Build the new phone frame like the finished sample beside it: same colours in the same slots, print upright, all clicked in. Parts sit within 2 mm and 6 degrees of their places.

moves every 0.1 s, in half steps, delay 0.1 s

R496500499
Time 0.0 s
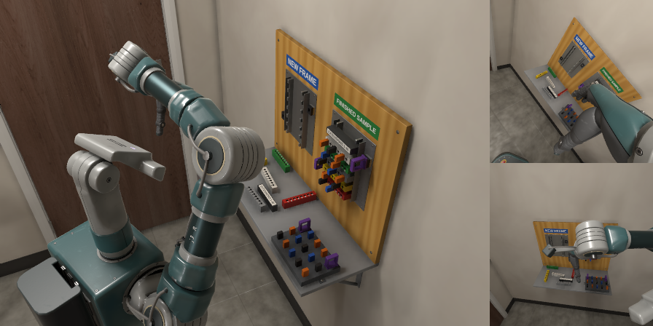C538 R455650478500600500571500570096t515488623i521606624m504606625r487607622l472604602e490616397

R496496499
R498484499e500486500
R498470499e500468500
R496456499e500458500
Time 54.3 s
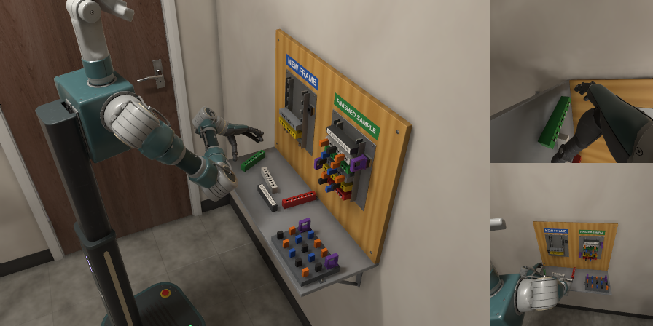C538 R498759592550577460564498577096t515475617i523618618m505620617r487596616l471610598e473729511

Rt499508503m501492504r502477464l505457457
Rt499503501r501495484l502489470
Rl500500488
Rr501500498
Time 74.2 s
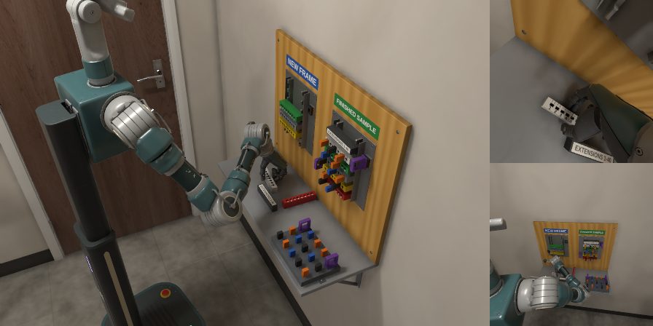C538 R517765559475597493593525527030t515524625i523569626m506570625r490540566l479539559e476727479

Rt500506500i500494500m500495500
Rt500506500i500494500m500495500
Rt500506500i500494500m500495500
Rt500503499i500498499m500499499
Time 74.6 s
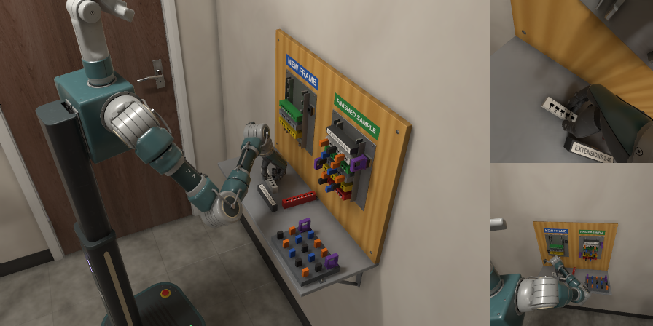C538 R517765559476597493593525527018t515530625i524563626m507564626r490540566l479539559e476727479

Rt500507498i500497499m500498499
Rt501512496i499495498m500496498r500501498l500500498
Rt501514496i499493498m499494498r500500497
Rr500500497l501500497
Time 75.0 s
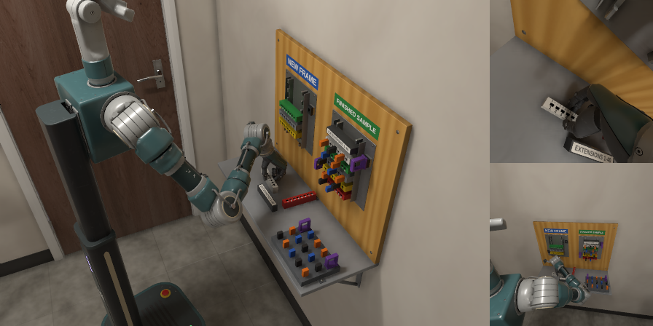C538 R517765559476597493593525527016t515532625i524563626m507564625r490540565l479539558e476727479

Rr500500497
Rr500500497l501501498
Ri499492498r500500497l500500498
hold
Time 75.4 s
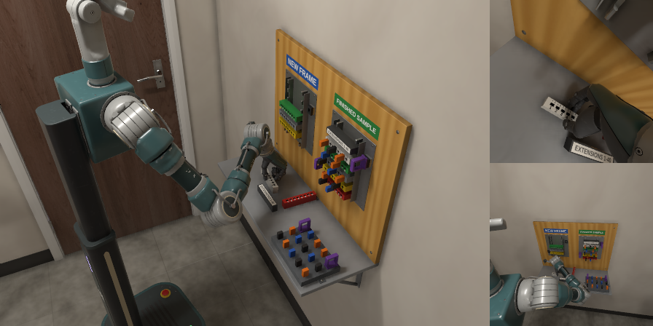C538 R517765559476597493593525528016t515532625i524563626m506563625r490540561l479540555e476727479

R496498501r500500497l500500498
R496488501500500498500
R496476501501500494500r500501498l500501498
R496462501505500485500
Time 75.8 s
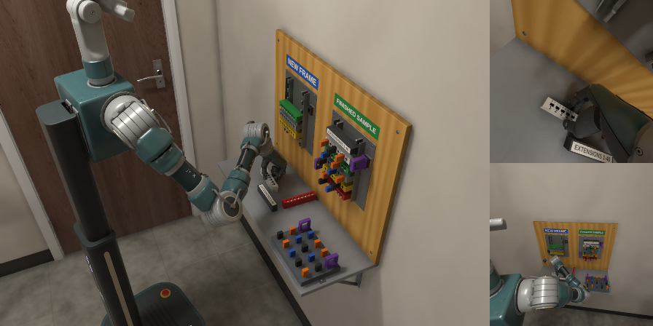C538 R517764559476597493593524528016t515532625i524563626m506563626r490540558l479540553e476727479

R494452499509498475500
R492444500511498469500r499501499l500501499
R492438502512498466500
R493432504514498464500
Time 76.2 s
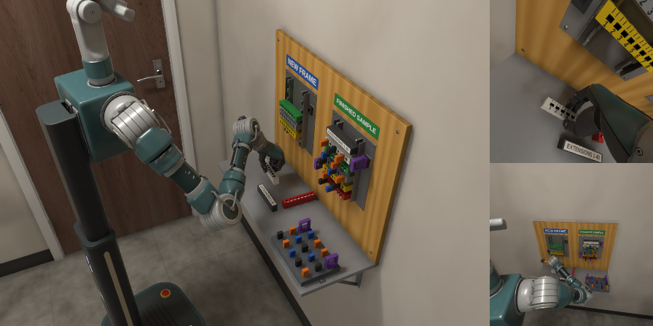C538 R517752560498600501596501530016t515532625i524563626m506563626r490541557l478541552e475726474

R493432504514498464500r500501499l500501499
R493430504512498464500e502490481
R493428504512500464500e505490485
R495426503512500464500
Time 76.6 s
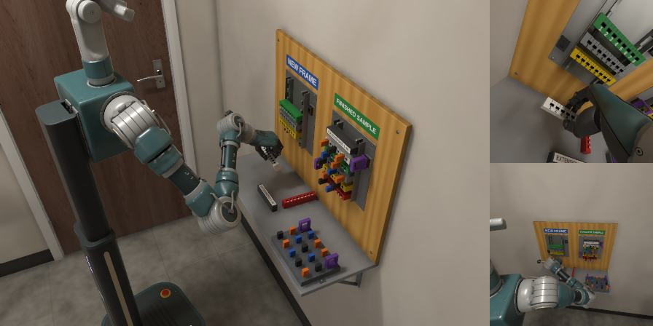C538 R517739560522597509593476530016t515532625i524563626m506563626r490542556l478542551e475726470

R495426505514498466500
R497426505514498466500
R497430505512498464500
R497432505512498464500e504492491
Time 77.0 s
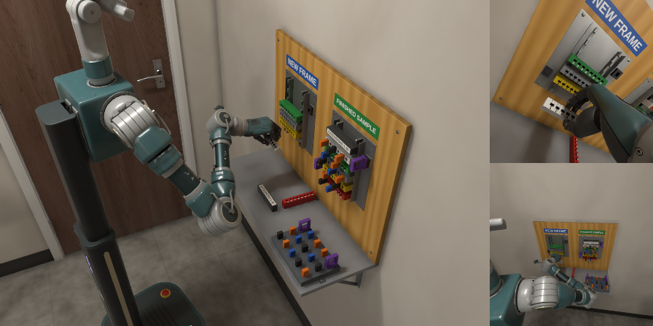C538 R518723562546587519583451527016t515532625i524562626m506563625r490542556l478542551e476725469

R499432506514498464500e506490490
R501436506514498464500e504492491
R501440506512498464500e502494491
R505444505512498464500e502494489
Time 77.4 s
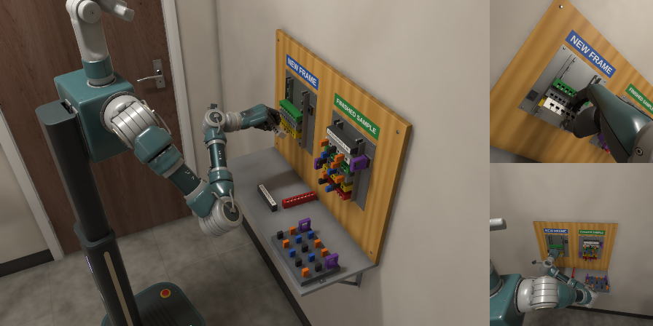C538 R519708563566570527566429522016t515532625i524562626m506563625r490542556l478542551e476723467

R508448506514498464500e502492489
R510456508512498464500t502512496r500501500
R513462509512498464500
R517470510512498464500
